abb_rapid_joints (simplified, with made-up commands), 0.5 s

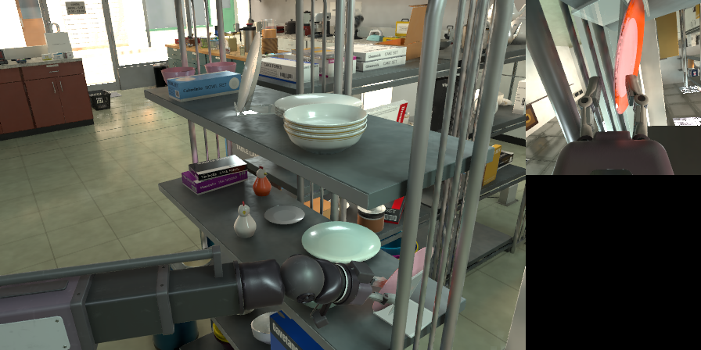R joints -22 92 85 25 -29 -17, 803 347 98, 74 52 -43, -49 85 18, 28. Torso joints 554. Camera 732 -303 599, -21 90 -39, 98 21 -4
MoveAbsJ [-22.0,92.4,84.8,25.0,-28.6,-16.5], v10, fine, tool0;
g_MoveTo 28.3;
Set_torso [554.3];

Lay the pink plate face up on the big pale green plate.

MoveAbsJ [-22.1,96.0,88.4,24.9,-28.5,-16.3], v30, fine, tool0;
